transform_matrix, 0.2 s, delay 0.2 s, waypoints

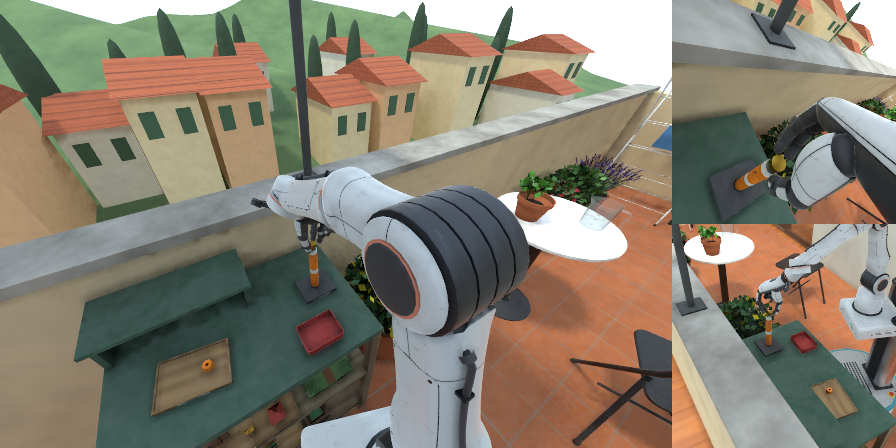R 636 95 1003, -1 2 -100, 83 -55 -2, 35, tips 21 38 176, 34 95 178, 9 95 178, -14 57 94, -30 55 84. Base. Camera 25 139 1566, 77 -15 -62, -20 -98 0
matrix: 0.554 0.833 -0.008 0.636 0.833 -0.554 0.017 0.095 0.010 -0.016 -1.000 1.003; gripper: 0.035; thumb: 0.021 0.038 0.176; index: 0.034 0.095 0.178; middle: 0.009 0.095 0.178; ring: -0.014 0.057 0.094; little: -0.030 0.055 0.084
base: 0.000 0.000 0.000

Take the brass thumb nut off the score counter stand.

matrix: 0.979 0.202 -0.012 0.639 0.202 -0.979 0.001 0.097 -0.012 -0.003 -1.000 1.003; gripper: 0.034; ring: -0.015 0.057 0.092
